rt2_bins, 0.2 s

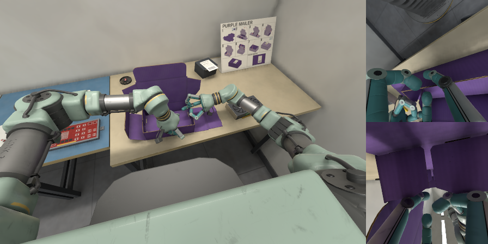R 535 -124 89, 8 95 -31, -77 26 59, 10, tips 0 -2 147, 15 10 108, -17 9 108. L 416 -54 73, 0 -26 -97, 2 97 -26, 10, tips 0 -1 147, 16 -10 108, -17 -10 108. Base. Head -13 55. Camera 94 -17 628, 55 -12 -82, -22 -98 0

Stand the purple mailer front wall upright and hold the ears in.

0 128 128 128 128 128 128 227 128 129 128 128 128 128 128 128 128 124 162 140 119 120 105 237 128 128 128 128 128 128 128 128 128 128 128 128 128 128
